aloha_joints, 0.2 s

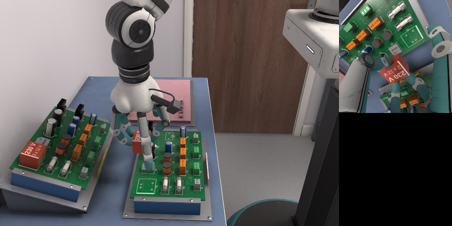R joints -31 44 94 -6 45 35, 553 279 121, 0 -8 -100, 100 0 0, 36, tips 0 -27 147, 89 -29 145, 15 21 146, -15 21 146, -90 -29 145. Torso joints 816. Base. Camera 455 846 516, 5 -86 -51, -100 -5 -1
[-0.544, 0.768, 1.635, -0.099, 0.781, 0.616, 0.23, 0.000, -0.027, 0.147, 0.089, -0.029, 0.145, 0.015, 0.021, 0.146, -0.015, 0.021, 0.146, -0.090, -0.029, 0.145, 0.816, 0.000, 0.000, 0.000]

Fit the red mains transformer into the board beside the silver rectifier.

[-0.614, 0.824, 1.567, -0.086, 0.796, 0.676, 0.13, 0.000, -0.012, 0.140, 0.089, -0.029, 0.145, 0.012, 0.009, 0.142, -0.011, 0.008, 0.141, -0.089, -0.029, 0.145, 0.816, 0.000, 0.000, 0.000]
